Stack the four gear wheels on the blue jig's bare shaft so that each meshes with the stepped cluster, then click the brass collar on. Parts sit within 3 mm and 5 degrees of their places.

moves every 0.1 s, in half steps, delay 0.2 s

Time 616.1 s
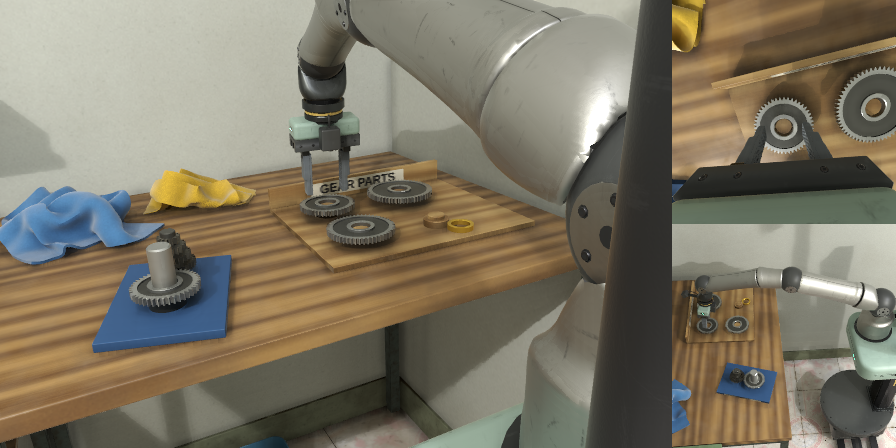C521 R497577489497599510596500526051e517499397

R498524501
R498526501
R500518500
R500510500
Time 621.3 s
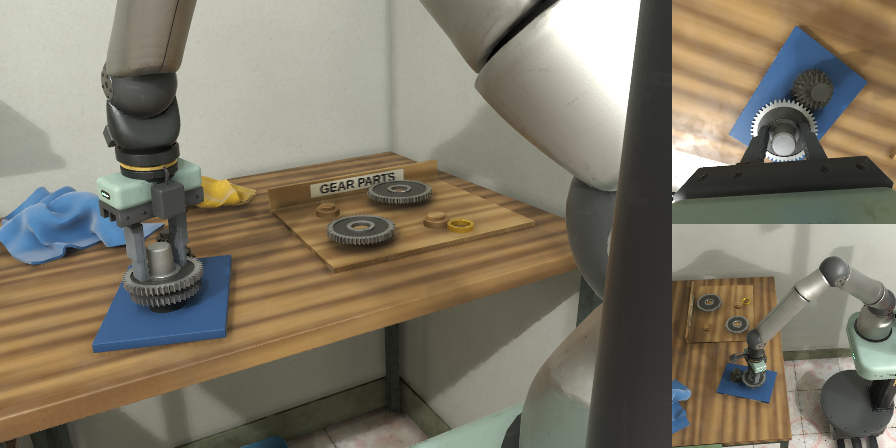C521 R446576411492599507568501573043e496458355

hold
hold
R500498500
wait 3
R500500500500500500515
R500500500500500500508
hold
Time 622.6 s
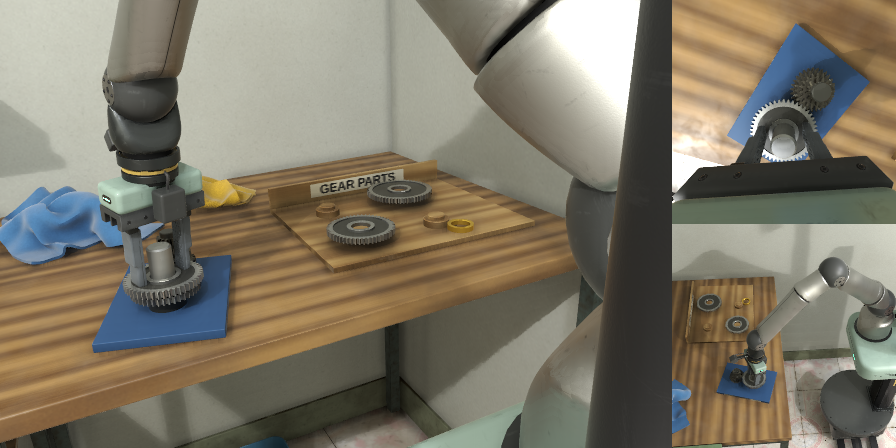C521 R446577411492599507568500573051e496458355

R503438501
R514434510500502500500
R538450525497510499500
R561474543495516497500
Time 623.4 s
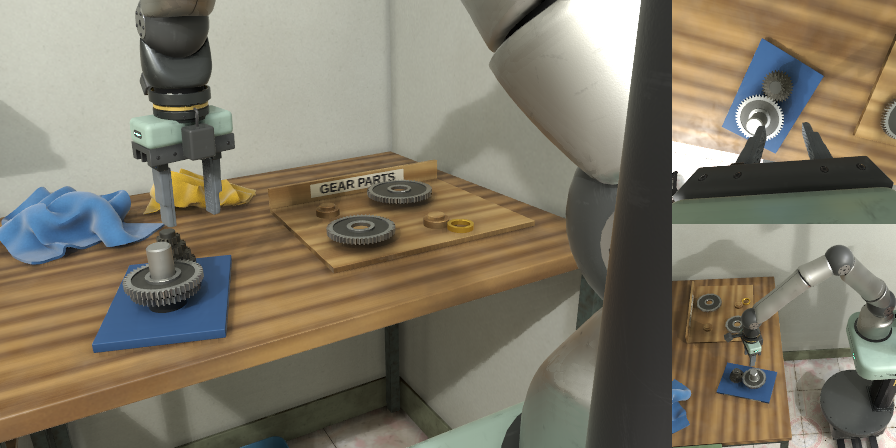C521 R461562422494600506577501564051e506453357

R588518563497524499500
R588518563497524497500
R588518562497522497500
R588520562497524497500
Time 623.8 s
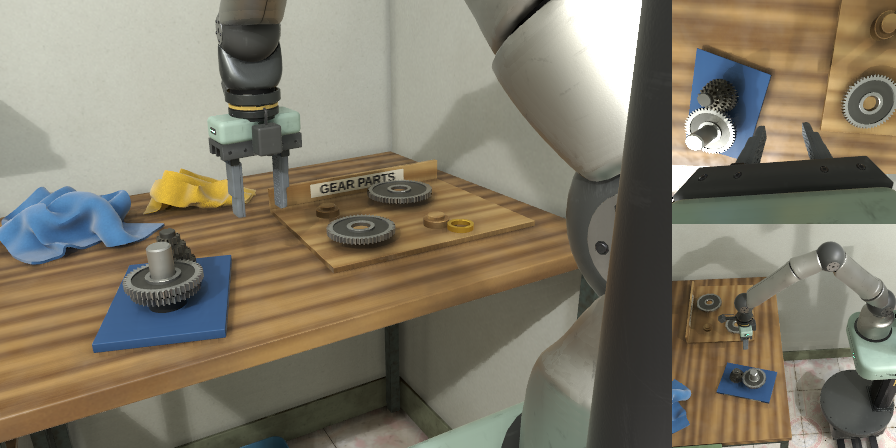C521 R478565434496600504586501551051e510455363

R588522562497524497500
R583524559497520499500
R571528550497518499500
R555530539497514499500
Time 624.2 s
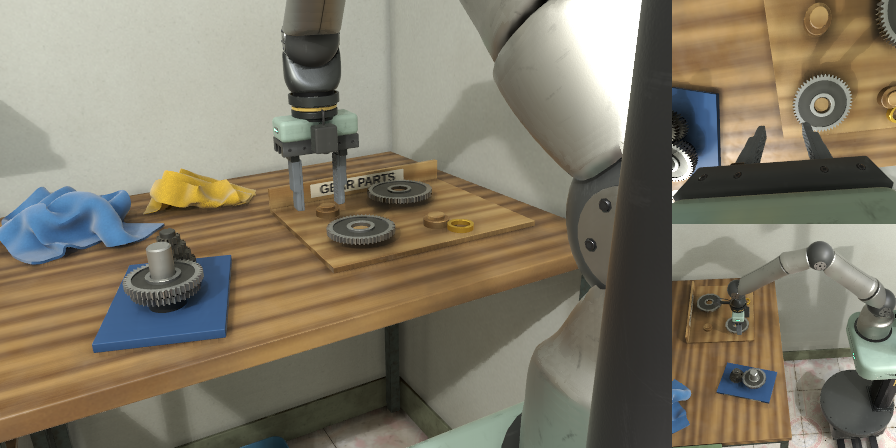C521 R500570450499600501595500532051e516464376

R530528522499508498500
R513520508
R501510502
hold
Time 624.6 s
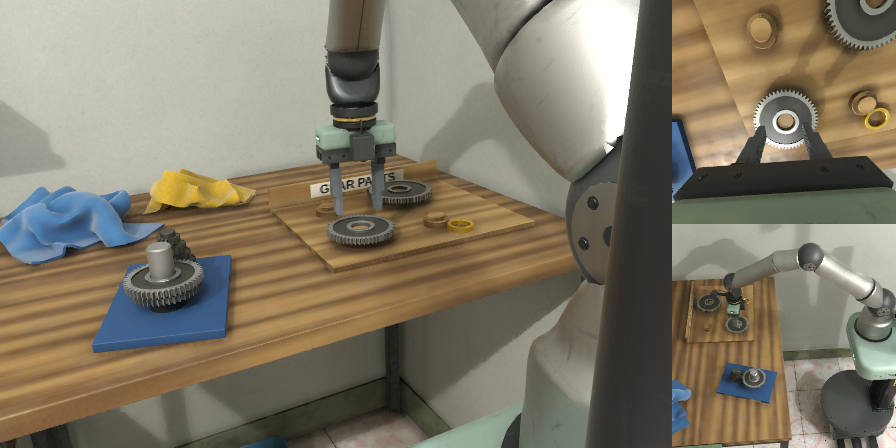C521 R510576457500600500597500524051e519469381

hold
R500512500
R500524500
R500524500
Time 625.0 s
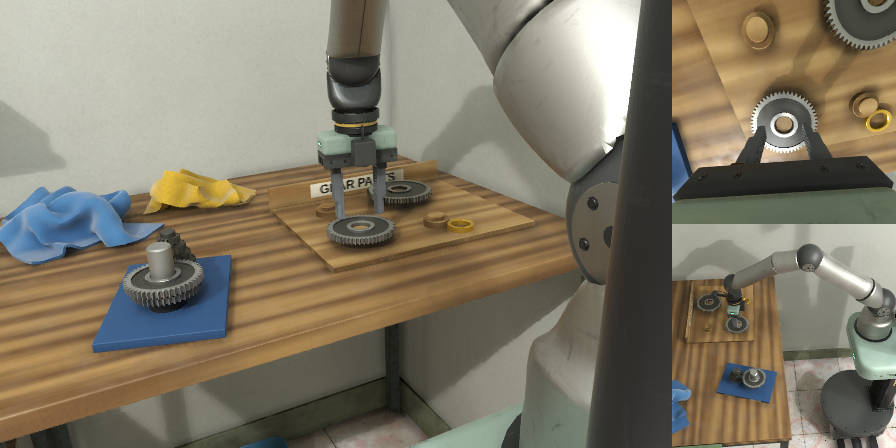C521 R510577457500600500597500524051e519469382

R500518500
R500512500
hold
hold
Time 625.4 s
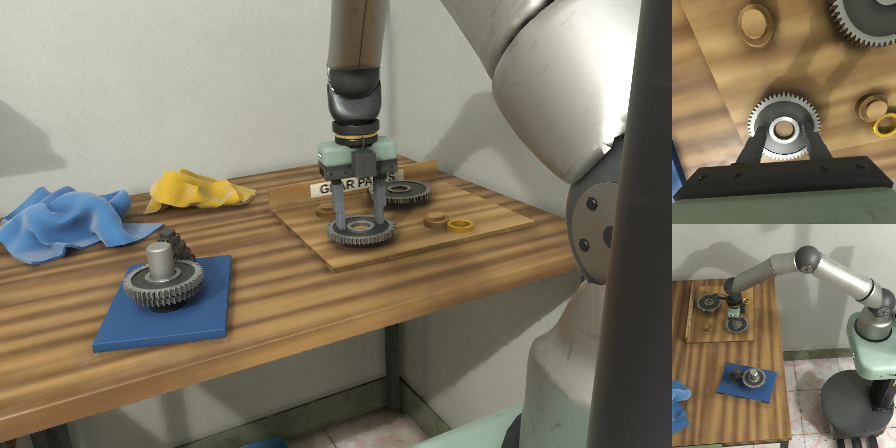C521 R510583457500600500597500524051e518472384

R500502500500502500477
hold
hold
hold
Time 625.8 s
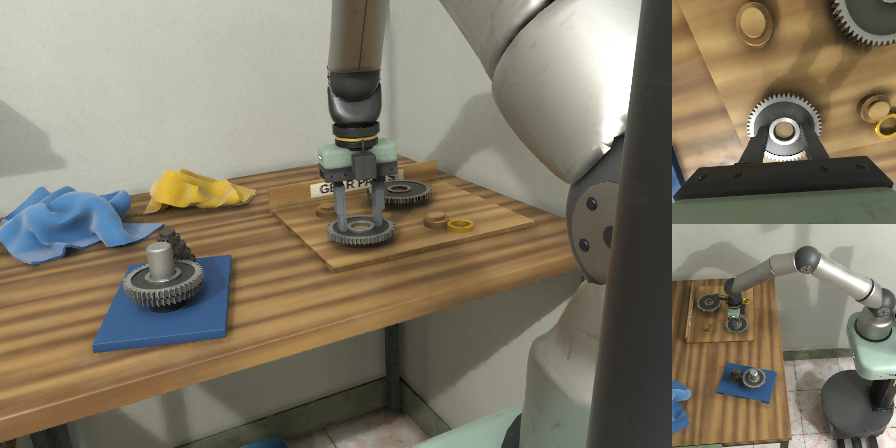C521 R510583457500600500597500523043e518472384

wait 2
R500488500
R497472499
R487448492500496500500e492472477
R472436480500492500500e489462466
R448442463500488500500e482460458
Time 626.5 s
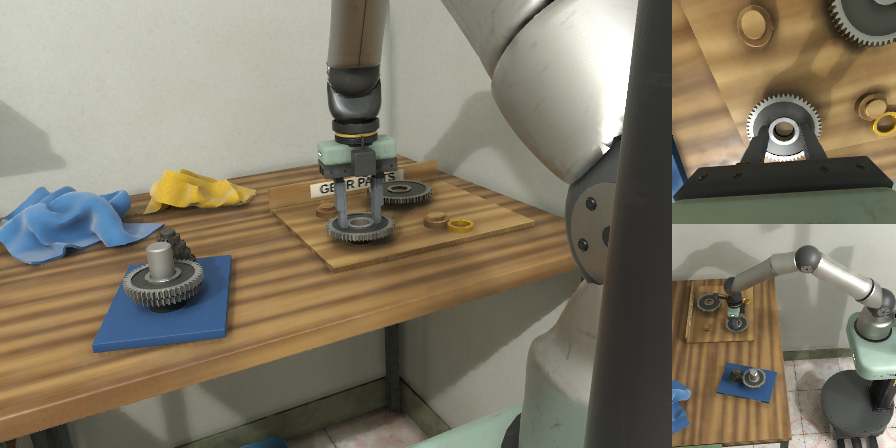C521 R510580457500600500597500523043e518471383

R431458449500484500500
R420472442500482500500
R419478440500482500500
R417480441500482500500
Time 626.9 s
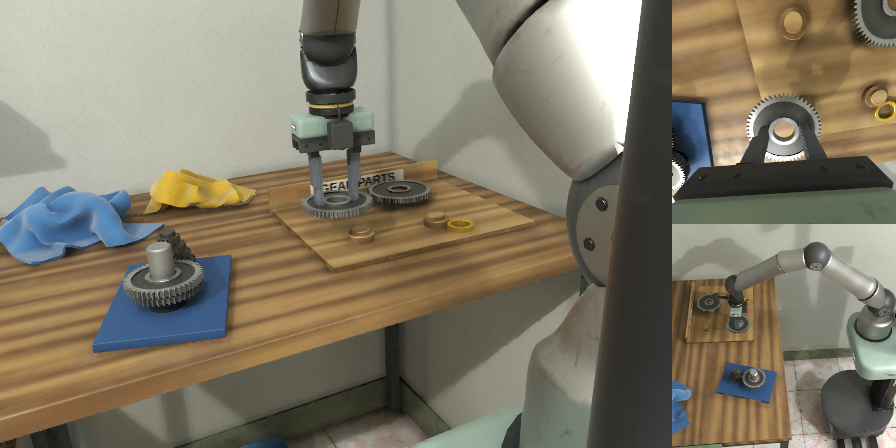C521 R497568448500600500594500534043e513461371

R417480441500482500500
R419480440500480500500
R419480440500480500500
R417480441498482501500
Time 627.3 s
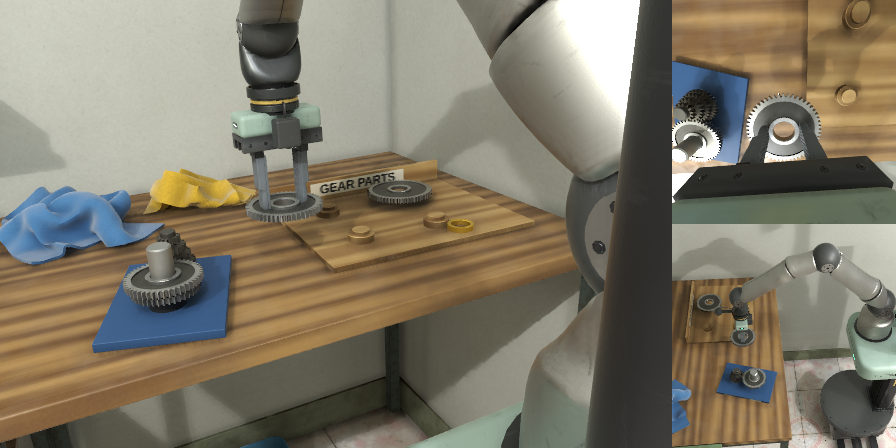C521 R479564434500600501588499547043e508456362

R417482441498482501500
R417484441500482500500
R420488442500482500500
R433498450500484500500
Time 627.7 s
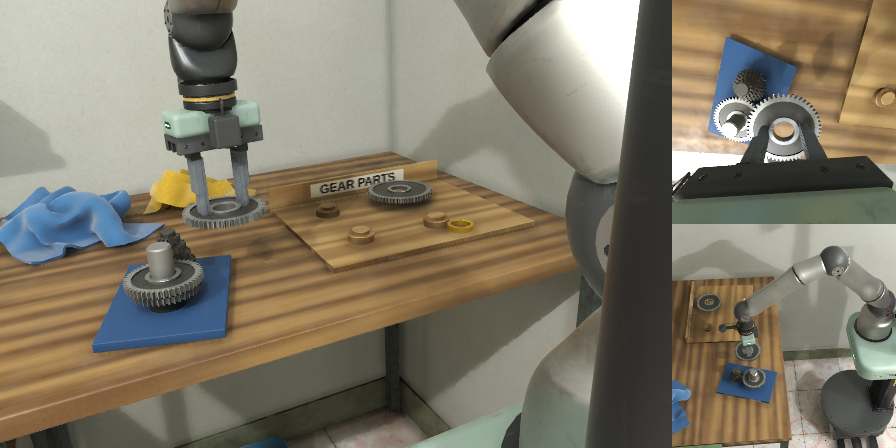C521 R463560422500600500582500558043e504454357

R448512463501488502500
R470518478501494502500
R489518493500498500500
R499510498
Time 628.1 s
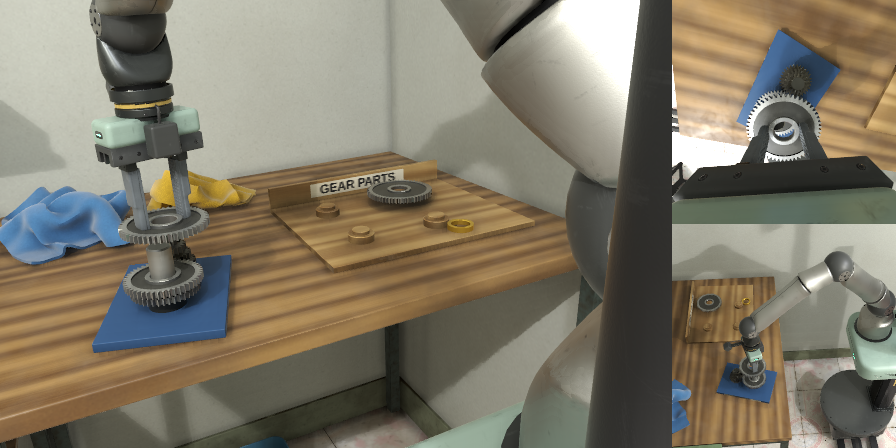C521 R447561411500600501574500568043e498455352

hold
hold
hold
R500504500
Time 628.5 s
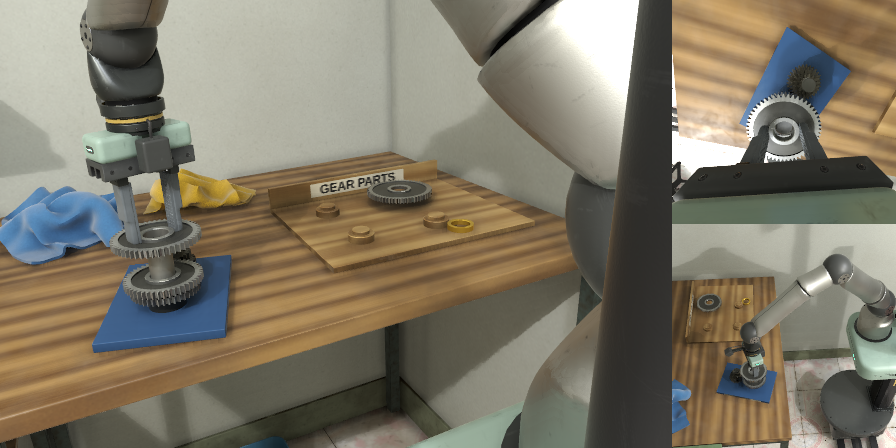C521 R446563410500600501573500568043e497456353

R500510500
R500518500
R500522500
R500526500
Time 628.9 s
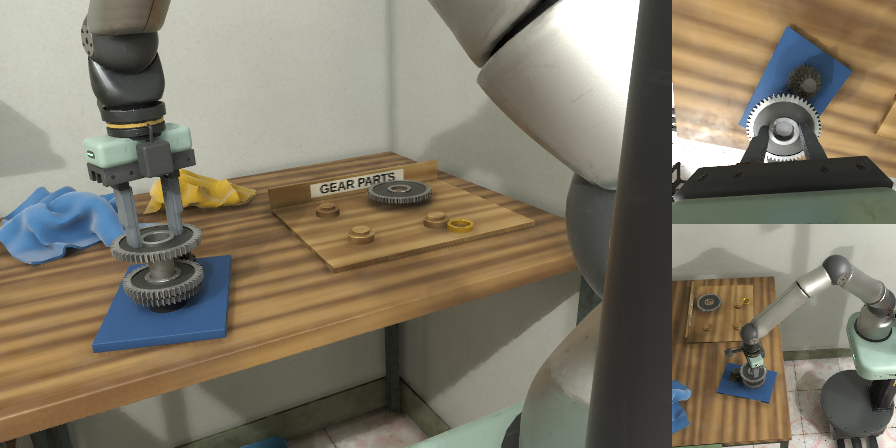C521 R446565410500600501573500568043e497456353

R500528500
R500522500
R500514500
R500510500
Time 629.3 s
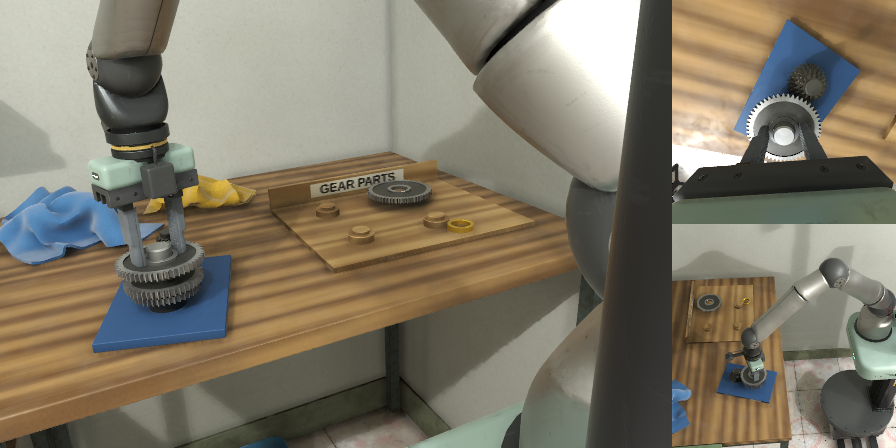C521 R447572410500600500573500568043e495459355

R500510500
hold
R500500500
hold
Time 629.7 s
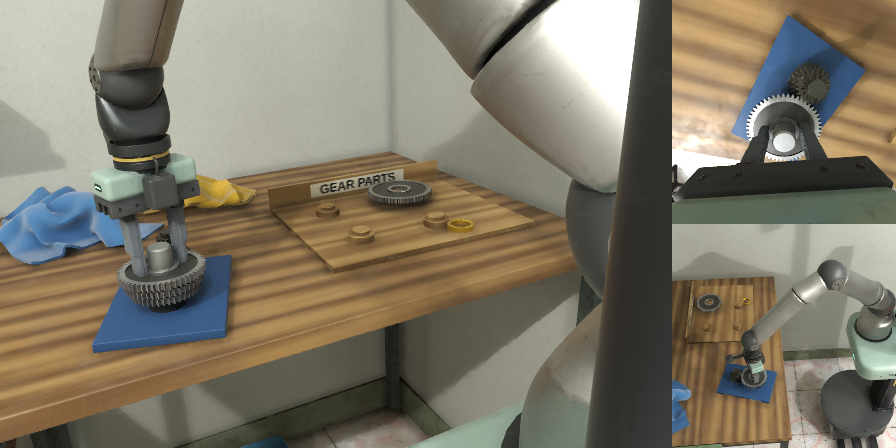C521 R446574410500600500573500568043e494460356

hold
R500502500500500500515
R500502500500500500508
hold
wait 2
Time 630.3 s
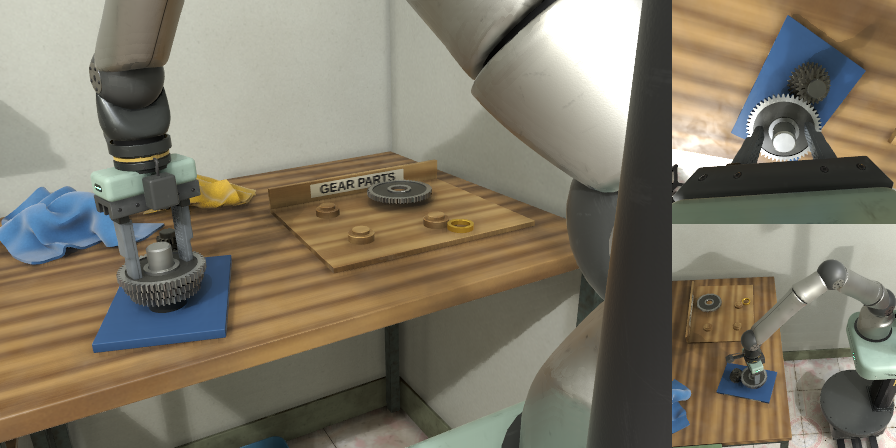C521 R446574410500600500573500568058e494460356

hold
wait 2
R500492500
R500478500
R503458503
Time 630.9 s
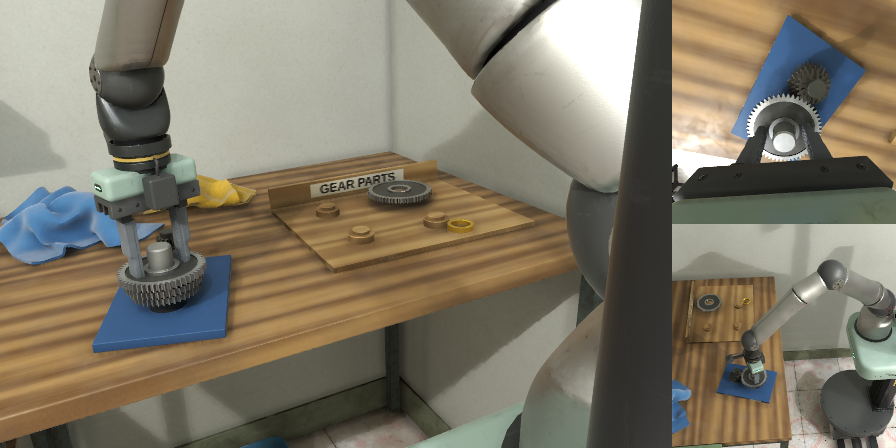C521 R446574410500600500573500568051e494460356

R506444506
R520446521502504499500
R540462546503510501500
R557480565503514501500e520496515
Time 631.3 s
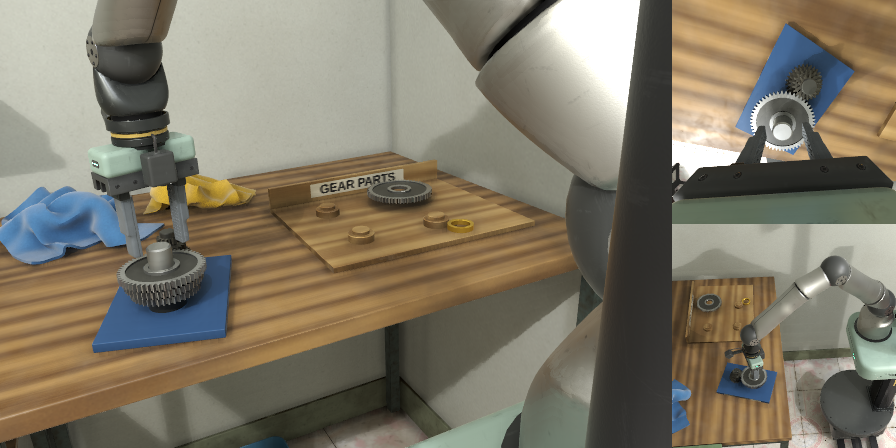C521 R447566411500600501573500568051e497457354

R567496575505516503500
R569508576507516502500
R572512577505516503500
R569510576505514503500
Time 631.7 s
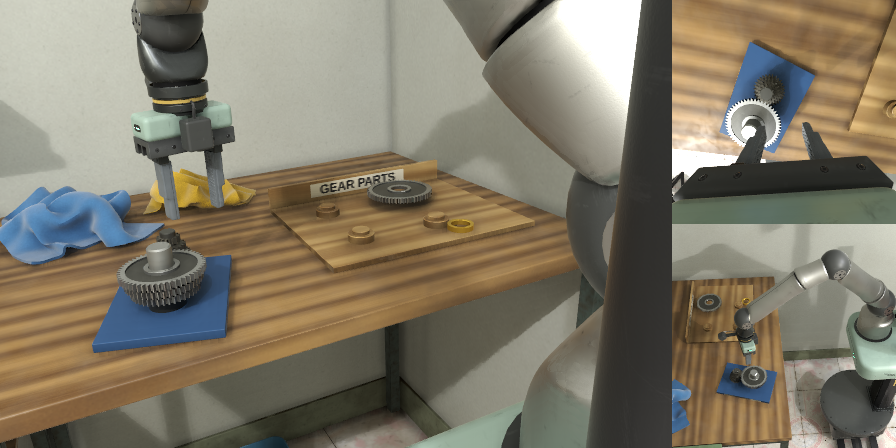C521 R458561424499600503580499560051e502455357

R570510578507516502500
R570510578507516502500
R570510578505516503500
R572510577505516503500
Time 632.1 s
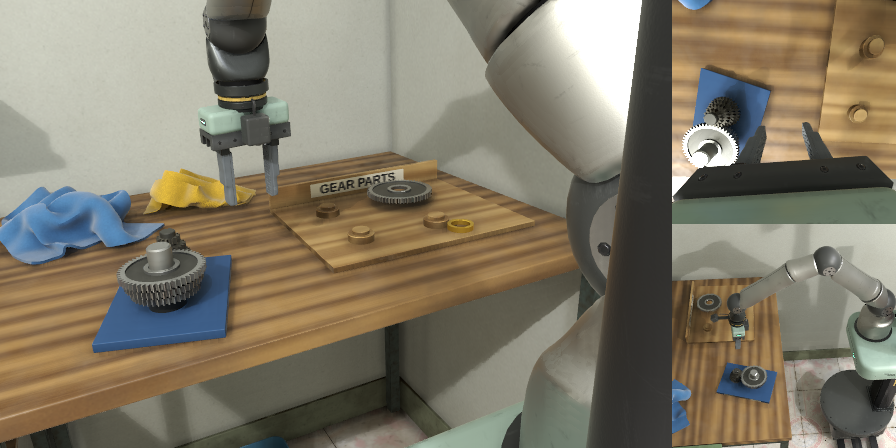C521 R476563444498600509587498549051e508460368

R570512578507516502500
R570510578507516502500
R570510578505516503500
R572510577505516503500
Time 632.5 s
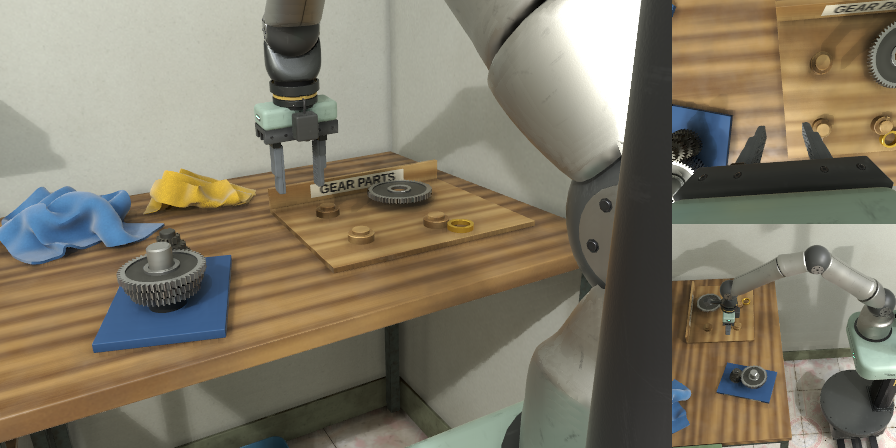C521 R492566461497599513593498537051e514466377

R569510576507516502500
R569510576507516502500
R570512578507514502500
R570512578508514504500
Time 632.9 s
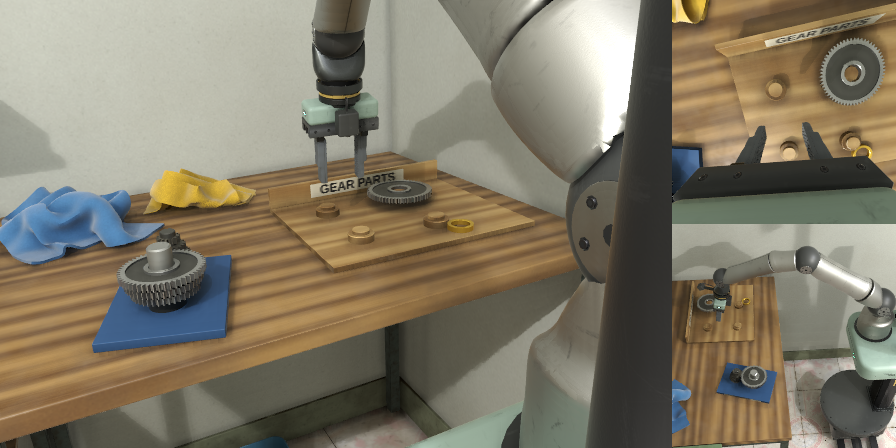C521 R507568479497598517597498525051e521476388

R569514576508516504500
R565520569505514503500
R554526560504512501500
R537526542504510501500
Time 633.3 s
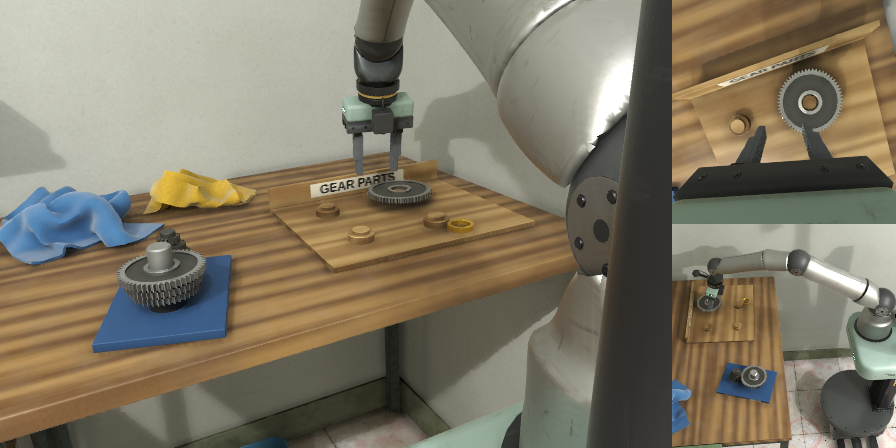C521 R521570494497598521599499515051e527487395

R520524523
R509516508
hold
R500500500
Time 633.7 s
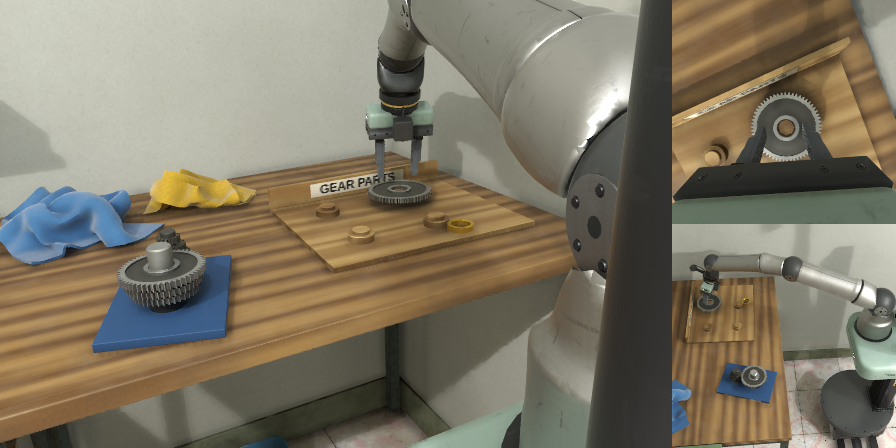C521 R530576504498597524600500508051e533501401

hold
hold
R501512502
R499524503
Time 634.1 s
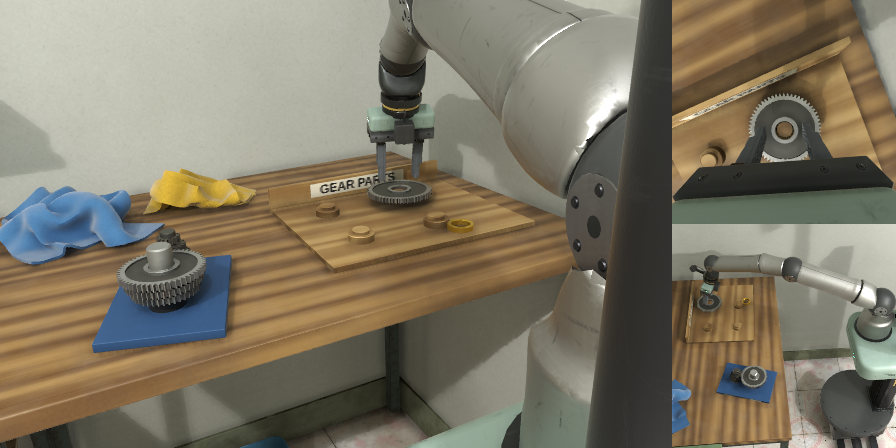C521 R530577504498597524600500509051e533501401

R499526503
R500518500
R502512499
hold
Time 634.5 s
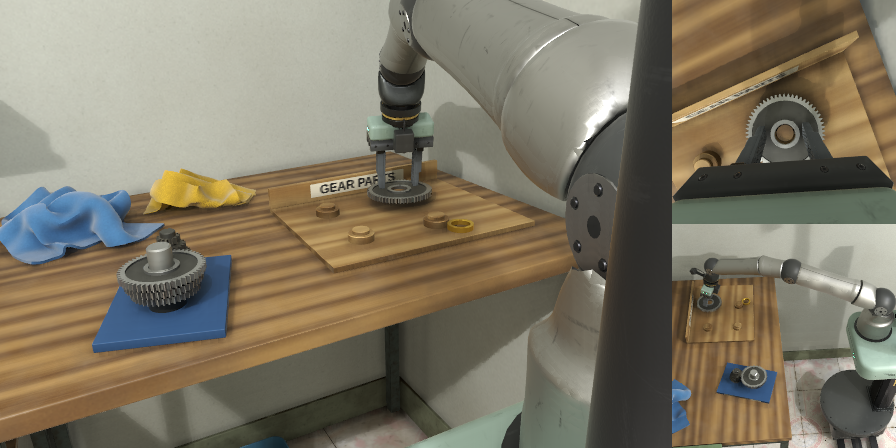C521 R530582504498597524600500509051e533504402

hold
R500502500500502500477
hold
hold
hold
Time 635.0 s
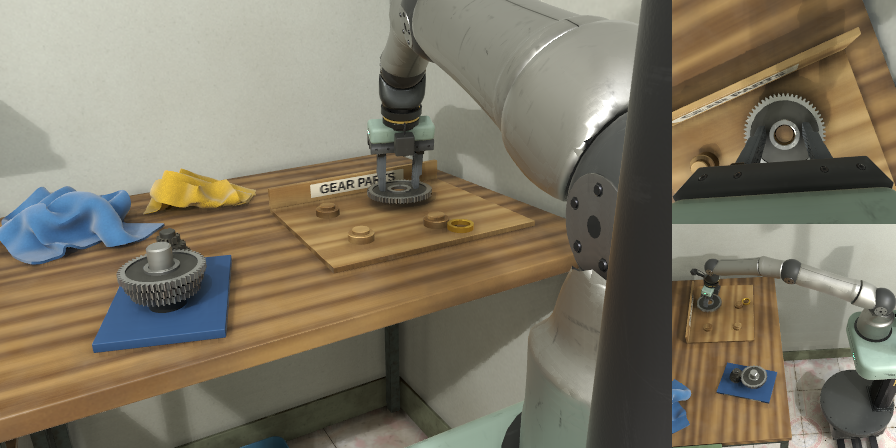C521 R530582504498597524600500508043e533504402

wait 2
R500486500
R497468497500498500500
R484444484502496499500
R468434468500494500500
R448444445500488500500
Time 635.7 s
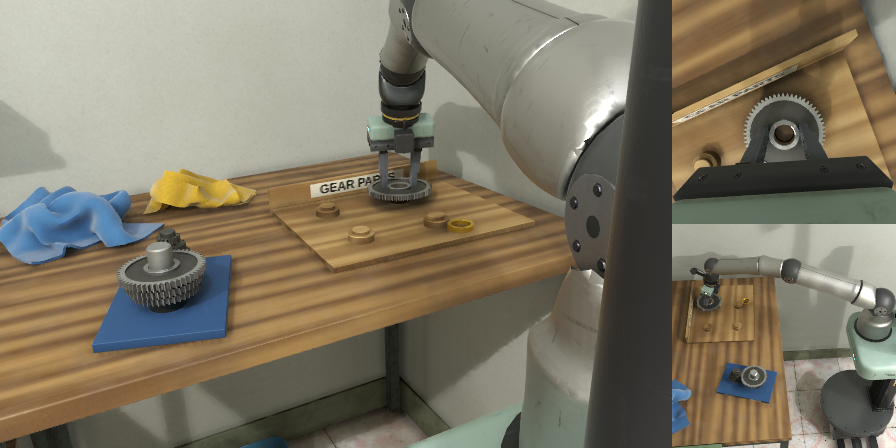C521 R530579504498597524600500508043e533502402

R434466429500484500500e456406449
R425476419500482500500
R425482419500482500500
R427484419498484501500
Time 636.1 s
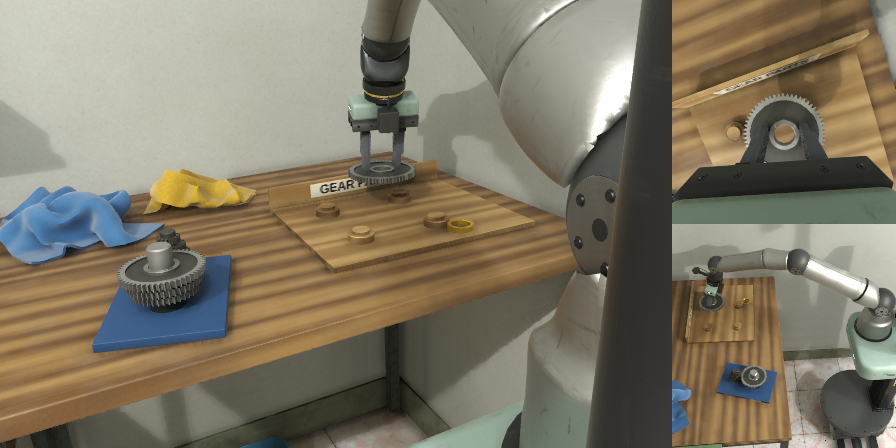C521 R519569493496597524599500517043e526483393

R424486418498484501500
R423486420500482500500
R425484419500482500500
R425486419498482501500
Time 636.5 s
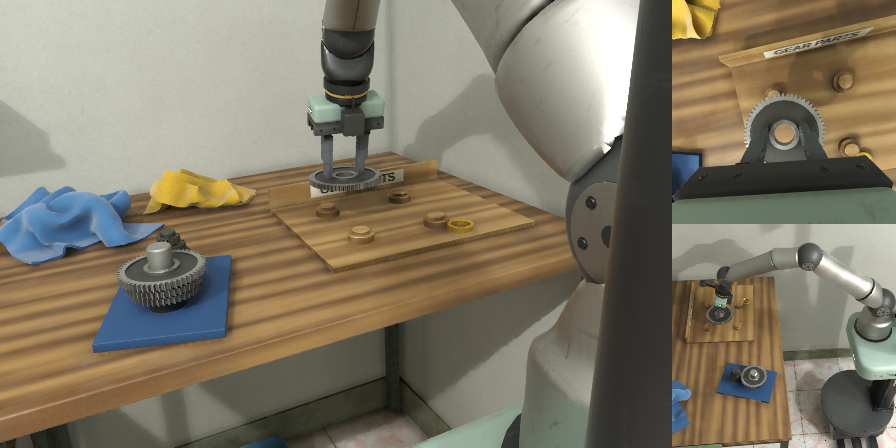C521 R500566472492597523595500531043e518465378

R425486419498482501500
R425486419499482498500
R425484419500482500500
R424484418500482500500
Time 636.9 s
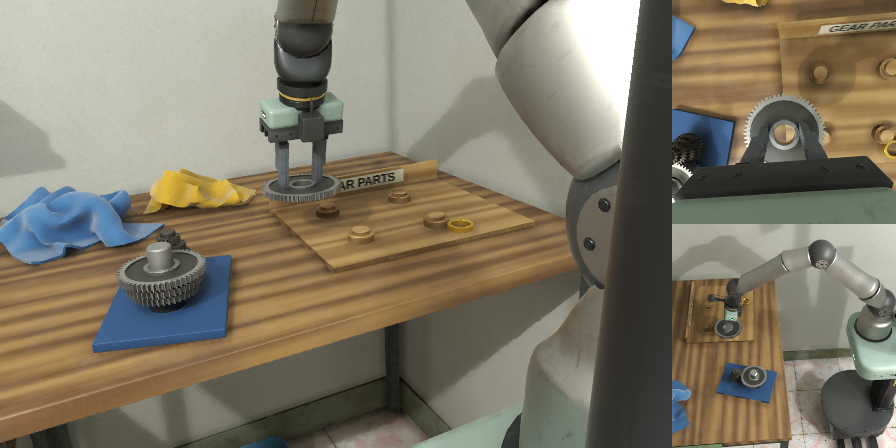C521 R484563454489597522590500544043e513457367

R427486419500484500500
R425486419498484501500
R425486419498482501500
R425488419500482500500
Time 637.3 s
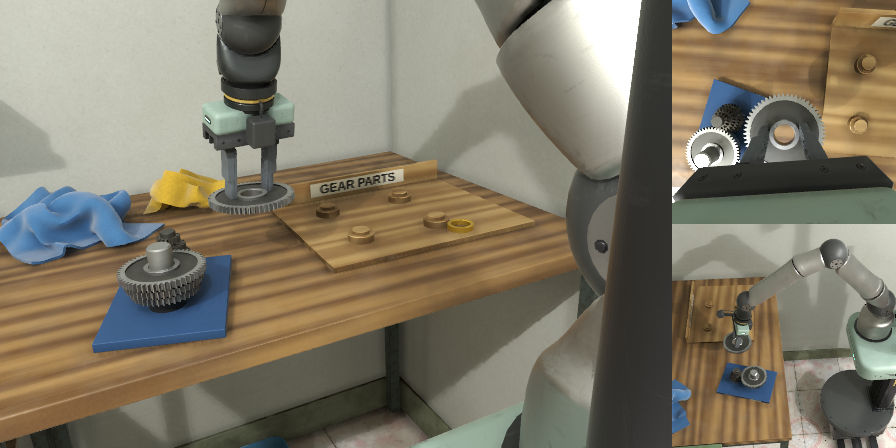C521 R467560435486597520583500556043e509451357

R426490421500482500500
R435500431500484500500
R450512443500488500500
R470520466
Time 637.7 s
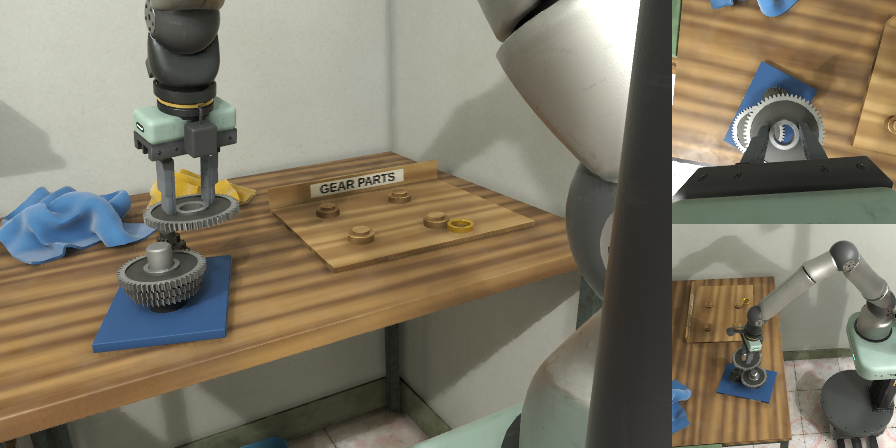C521 R453558420484597518575500566043e506449350

R487522487500496500500
hold
R501502497
hold
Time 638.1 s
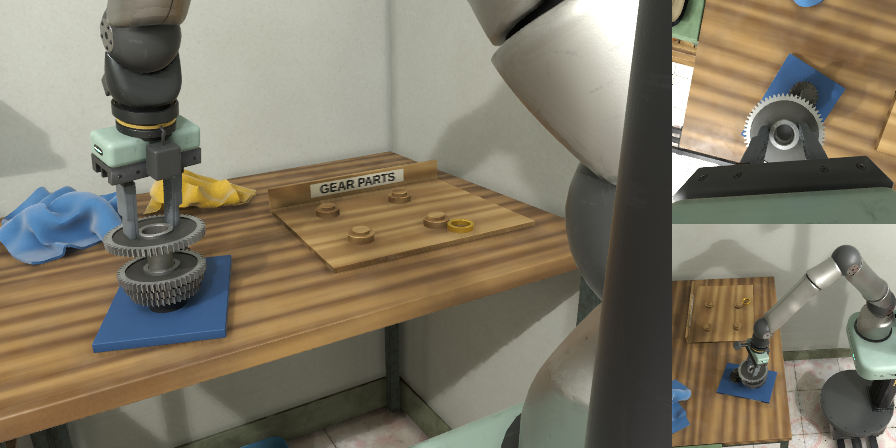C521 R445563412483597518571500570043e503450348

hold
R501502502
R503510501
R503518501
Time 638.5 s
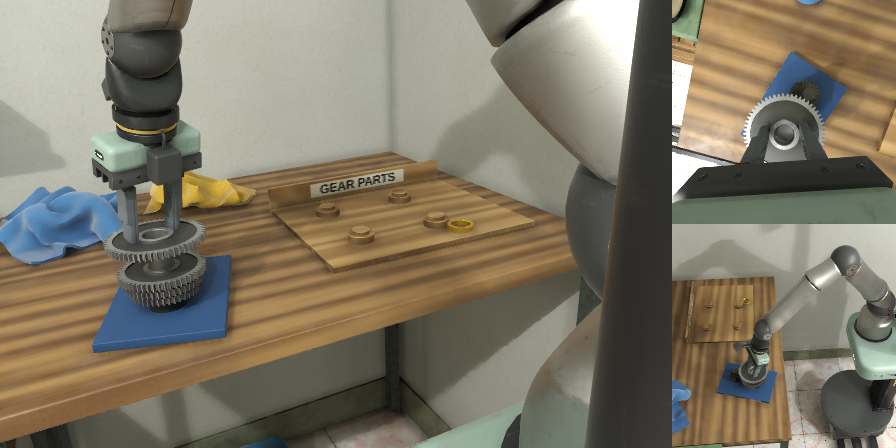C521 R445563411483597517571500571043e502450348

R500522500
R500520500500502500500
R500516500
R501512502
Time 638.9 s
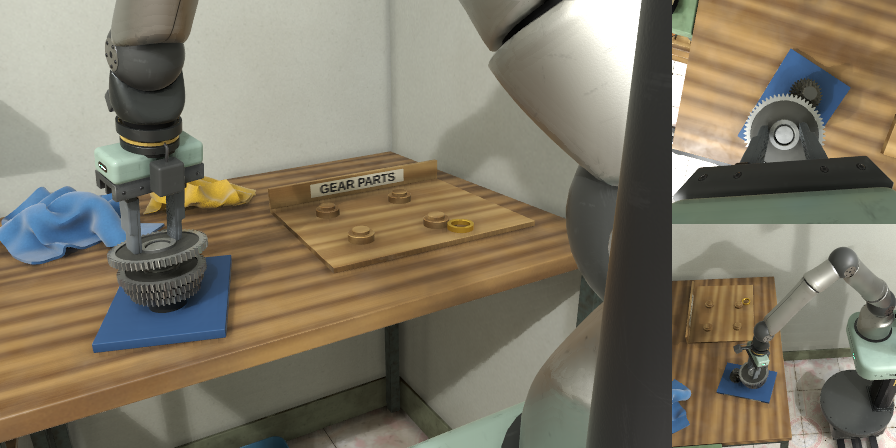C521 R445568411483597517571500570043e501452350

R501510502
hold
R500502500500500500500
hold
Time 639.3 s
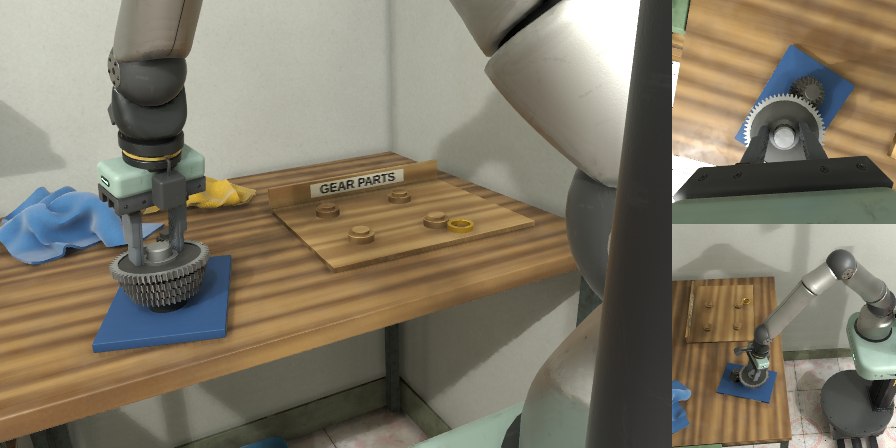C521 R445571411483597517571500570043e500453351

hold
R500498500
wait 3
R500500500500500500514
R500500500500500500508
hold
hold
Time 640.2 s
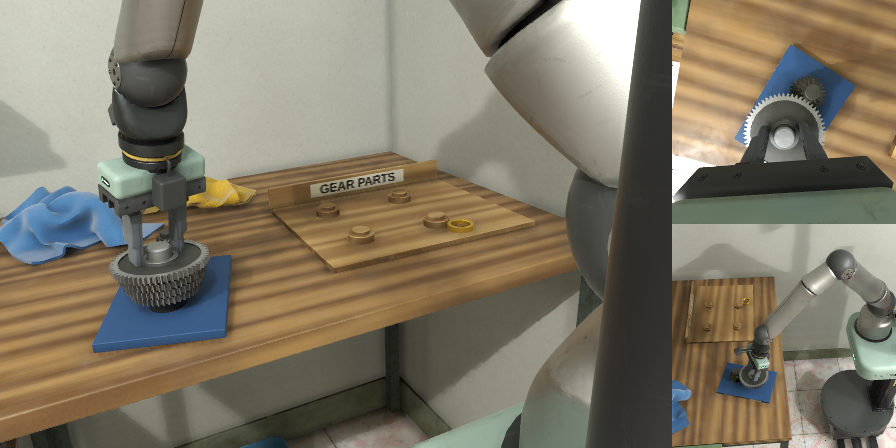C521 R445571411483597517571500570057e500453351

R500494500
R500482500
R506468504
R520456510500502500500
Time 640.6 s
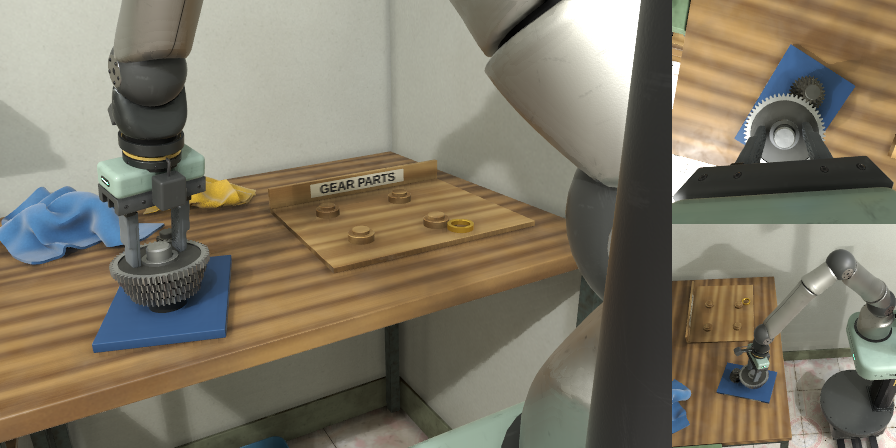C521 R445570411483597517571500570051e501452350

R540458520497504499500
R568474532495506497500
R586494543494510496500
R595506545494510496500
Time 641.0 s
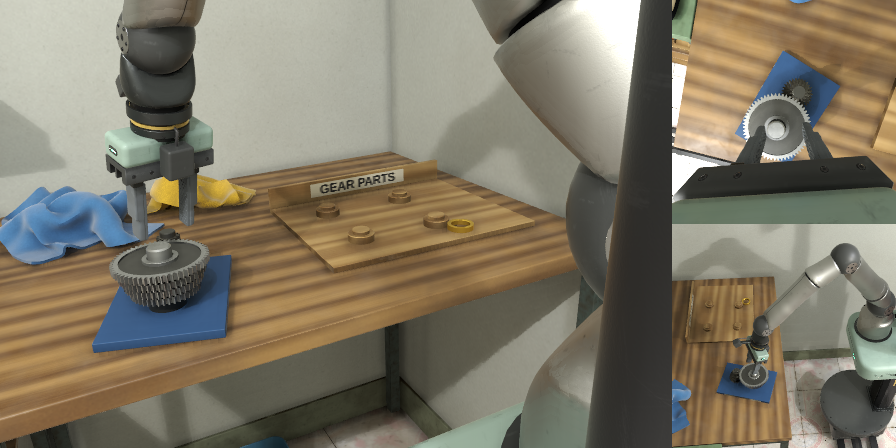C521 R452561415484597516573500569051e508448350

R595512545494510496500
R595514546495510497500
R595514546495510497500
R595512546494510496500
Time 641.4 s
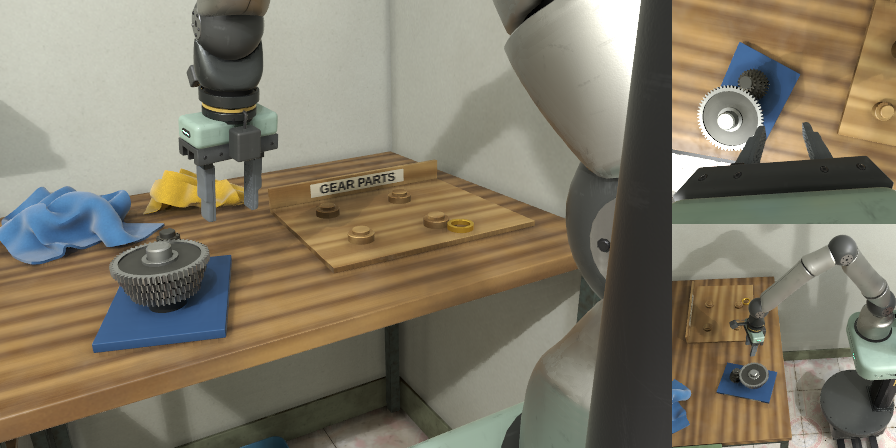C521 R470562424488598514577501563051e513448354

R595512545494510496500
R595512545494510496500
R595512546494510496500
R593512547495510497500
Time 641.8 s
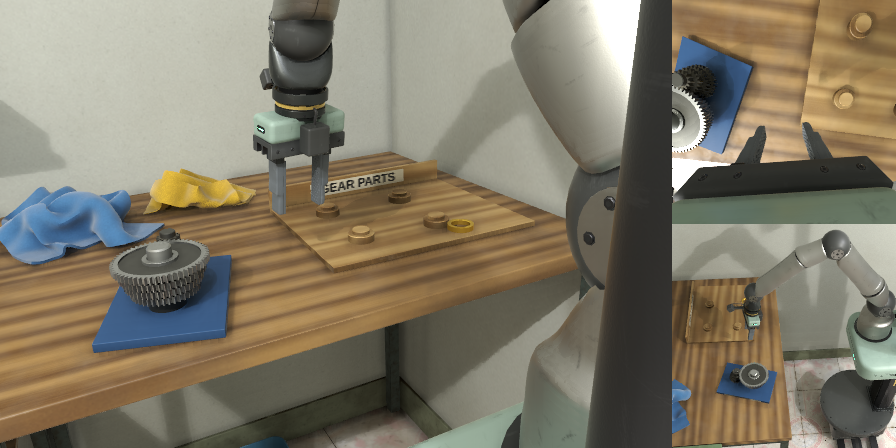C521 R491565434491599510582501557051e520450362

R595512546495510497500
R595512545494510496500
R593512545494510496500
R593512547497510497500
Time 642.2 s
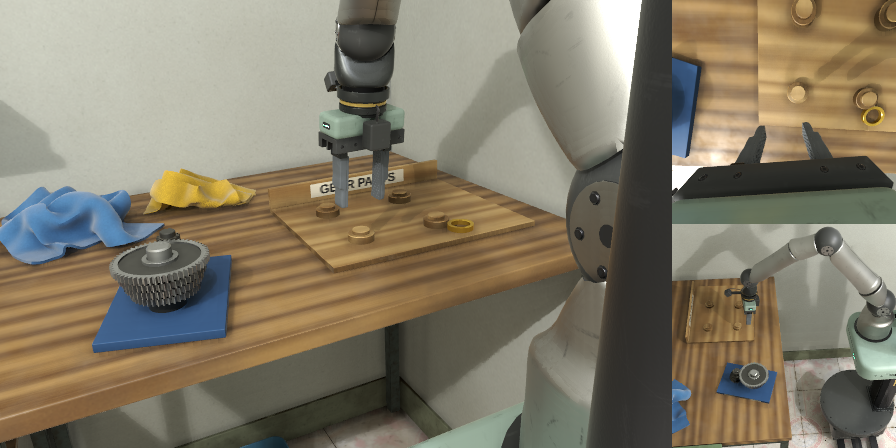C521 R513567445494600507586502551051e527454370

R595516546497510497505
R595520545494510496500
R585526541494510496496e525544542
R570534534497508497500e519544538
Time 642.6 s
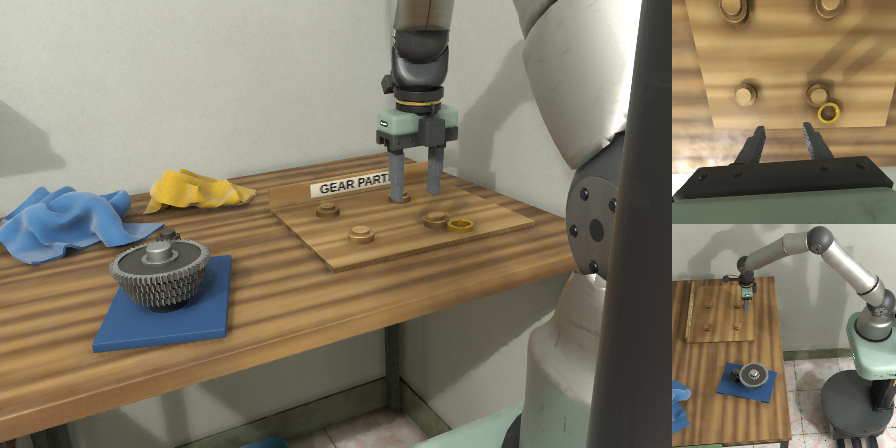C521 R534571455497600503590501544056e535461379

R550536524497506499500
R527532512
R508522506
R500510500
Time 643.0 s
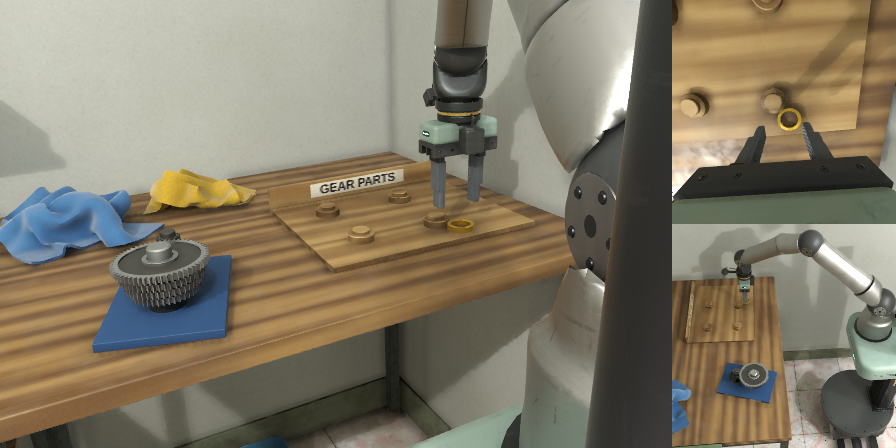C521 R550578463499600499593501538052e540472388

hold
hold
hold
R500508500
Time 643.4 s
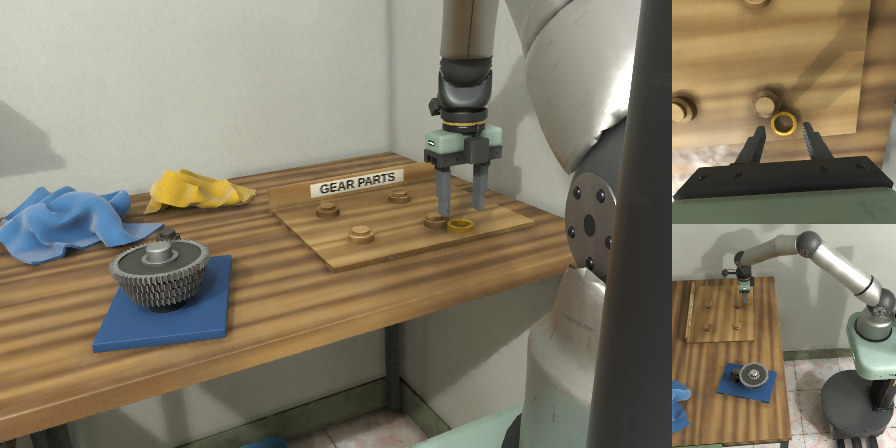C521 R550580464499600499593501538052e540472389

R498518501502500499500
R499522503
R498522501
R500520500
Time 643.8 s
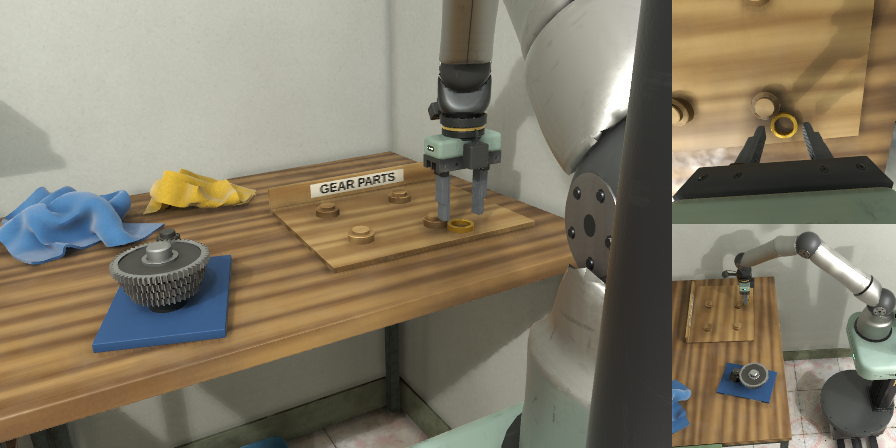C521 R550583464500600500593500538052e540473389

R500514500
hold
R500502500
R500500500499500498474
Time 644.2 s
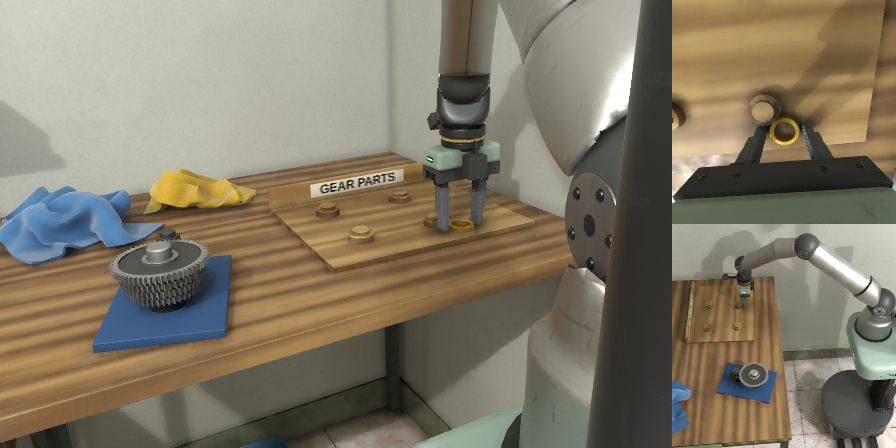C521 R550587464500600500593500538052e540475391

hold
R500502500500500500500
hold
hold
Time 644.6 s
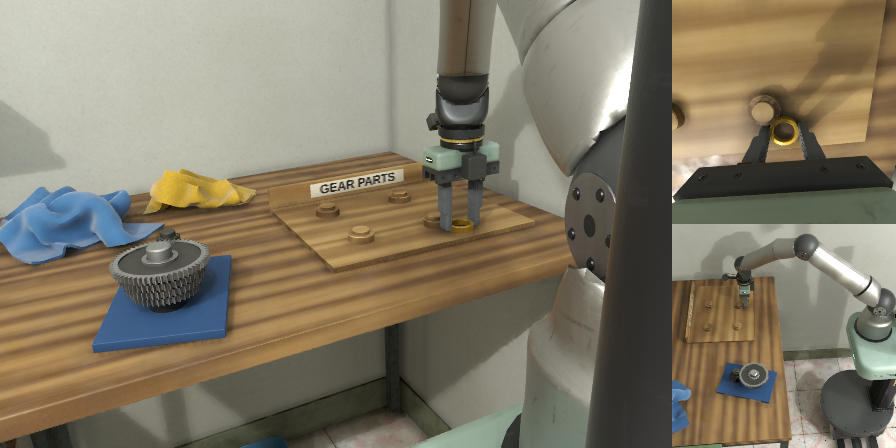C521 R550587464500600500593500538041e540475391

hold
R500486500
R497466499
R487444494500498500500
R472432486500496500500
